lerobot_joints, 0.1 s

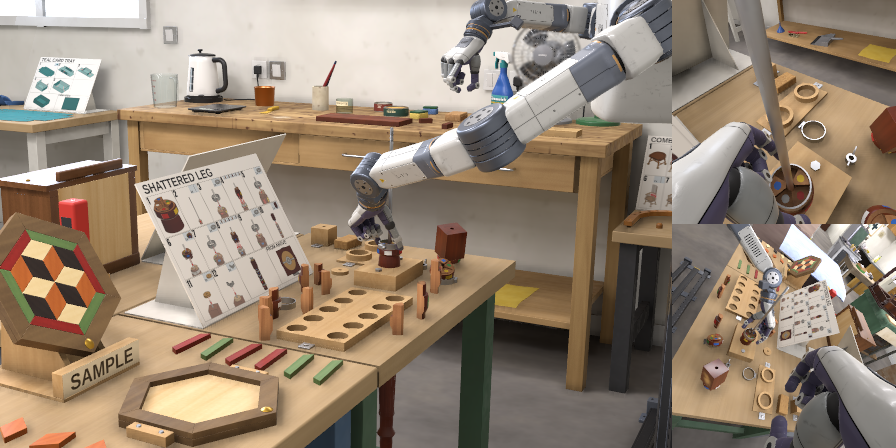R joints 99 95 -94 125 -73 60 156, 401 -330 370, 1 0 -100, 62 78 0, 16, tips 17 25 106, 17 69 108, 7 43 74, -10 40 66, -22 39 60. L joints 55 16 -81 58 99 -45 -17, 552 -30 69, -41 -24 -88, -64 77 9, 44, tips 15 -6 125, 15 -87 126, 7 -44 72, -10 -40 62, -22 -39 56. Torso joints 816. Base. Camera 386 1975 587, 14 -96 -23, -99 -14 0
{"right_j1.pos": 99.5, "right_j2.pos": 94.8, "right_j3.pos": -94.1, "right_j4.pos": 125.2, "right_j5.pos": -73.4, "right_j6.pos": 60.3, "right_j7.pos": 155.6, "right_grip.pos": 17, "right_thumb_x.pos": 17.5, "right_thumb_y.pos": 24.7, "right_thumb_z.pos": 106.5, "right_index_x.pos": 17.0, "right_index_y.pos": 68.8, "right_index_z.pos": 107.9, "right_middle_x.pos": 6.6, "right_middle_y.pos": 43.5, "right_middle_z.pos": 74.4, "right_ring_x.pos": -9.9, "right_ring_y.pos": 40.1, "right_ring_z.pos": 65.8, "right_little_x.pos": -21.5, "right_little_y.pos": 38.9, "right_little_z.pos": 59.5, "left_j1.pos": 55.1, "left_j2.pos": 16.0, "left_j3.pos": -80.6, "left_j4.pos": 57.7, "left_j5.pos": 99.0, "left_j6.pos": -45.3, "left_j7.pos": -16.9, "left_grip.pos": 46, "left_thumb_x.pos": 15.2, "left_thumb_y.pos": -6.1, "left_thumb_z.pos": 124.7, "left_index_x.pos": 15.3, "left_index_y.pos": -87.3, "left_index_z.pos": 125.5, "left_middle_x.pos": 6.5, "left_middle_y.pos": -43.6, "left_middle_z.pos": 71.7, "left_ring_x.pos": -9.8, "left_ring_y.pos": -39.6, "left_ring_z.pos": 62.5, "left_little_x.pos": -21.7, "left_little_y.pos": -38.9, "left_little_z.pos": 56.0, "t1.pos": 816.2, "forward.pos": 0.0, "left.pos": 0.0, "turn_left.pos": 0.0}

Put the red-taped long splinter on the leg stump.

{"right_j1.pos": 99.5, "right_j2.pos": 94.8, "right_j3.pos": -94.1, "right_j4.pos": 125.2, "right_j5.pos": -73.4, "right_j6.pos": 60.3, "right_j7.pos": 155.5, "right_grip.pos": 17, "right_thumb_x.pos": 17.3, "right_thumb_y.pos": 24.4, "right_thumb_z.pos": 106.4, "right_index_x.pos": 17.0, "right_index_y.pos": 68.8, "right_index_z.pos": 108.0, "right_middle_x.pos": 6.6, "right_middle_y.pos": 43.5, "right_middle_z.pos": 74.5, "right_ring_x.pos": -9.9, "right_ring_y.pos": 40.0, "right_ring_z.pos": 65.9, "right_little_x.pos": -21.0, "right_little_y.pos": 39.2, "right_little_z.pos": 59.7, "left_j1.pos": 55.2, "left_j2.pos": 16.0, "left_j3.pos": -80.6, "left_j4.pos": 57.7, "left_j5.pos": 99.0, "left_j6.pos": -45.3, "left_j7.pos": -16.9, "left_grip.pos": 45, "left_thumb_x.pos": 15.1, "left_thumb_y.pos": -6.4, "left_thumb_z.pos": 124.7, "left_index_x.pos": 15.3, "left_index_y.pos": -86.8, "left_index_z.pos": 125.6, "left_middle_x.pos": 6.5, "left_middle_y.pos": -43.7, "left_middle_z.pos": 74.0, "left_ring_x.pos": -9.8, "left_ring_y.pos": -39.8, "left_ring_z.pos": 65.5, "left_little_x.pos": -20.6, "left_little_y.pos": -38.8, "left_little_z.pos": 58.6, "t1.pos": 816.2, "forward.pos": 0.0, "left.pos": 0.0, "turn_left.pos": 0.0}
